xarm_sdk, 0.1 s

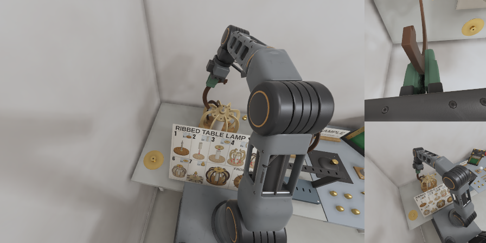R 543 139 355, -3 26 -96, -99 -11 0, 5. Base. Camera 14 179 737, 61 10 -79, 17 -99 0
arm.set_servo_cartesian([542.9, 139.2, 354.6, -179.9, 15.4, -83.5])
arm.set_gripper_position(41)
base.move(0.0, 0.0, 0.0)

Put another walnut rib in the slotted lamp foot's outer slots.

arm.set_servo_cartesian([552.4, 153.2, 297.7, -179.7, 15.5, -94.9])
arm.set_gripper_position(0)
